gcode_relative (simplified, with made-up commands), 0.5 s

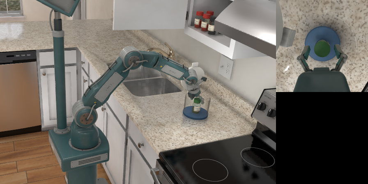R 676 -60 84, 48 15 -86, 32 -95 1, 63. Camera -442 -1406 930, 43 79 -43, 89 -45 6

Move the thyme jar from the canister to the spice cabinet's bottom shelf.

G91 G1 X-0.2 Y0.5 Z0.4 A0.4 B0.0 C0.0 S13.6
